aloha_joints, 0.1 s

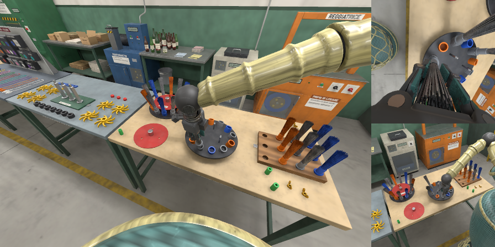R joints 126 15 68 124 99 73 27, 542 89 189, 29 -11 -95, 93 -22 31, 27. Torso joints 622. Base. Camera 131 23 628, 72 21 -67, 28 -96 0
[2.202, 0.259, 1.193, 2.167, 1.722, 1.266, 0.464, 0.24, 0.622, 0.000, 0.000, 0.000]

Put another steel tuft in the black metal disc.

[2.195, 0.258, 1.183, 2.169, 1.708, 1.259, 0.468, 0.00, 0.622, 0.000, 0.000, 0.000]
